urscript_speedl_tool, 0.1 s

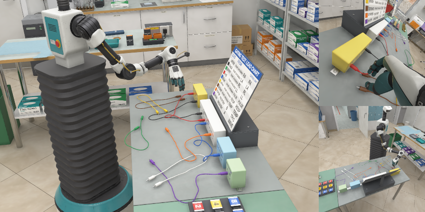R 77 896 2062, 10 100 2, 20 0 -98, 22, tips 15 28 125, 24 65 126, 6 66 126, -10 41 64, -21 39 60. Base. Camera 969, -3 44 90, 100 6 0

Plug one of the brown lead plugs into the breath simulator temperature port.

speedl(in_tool([-0.088, -0.039, 0.045, 0.01, -0.10, -0.26]), a=5)
rq_move(198)
set_thumb([0.000, 0.000, 0.000])
set_index([0.000, 0.000, 0.000])
set_middle([0.000, 0.000, 0.000])
set_ring([0.000, 0.000, 0.000])
set_little([0.000, 0.000, 0.000])
set_base([0.000, 0.000, 0.00])
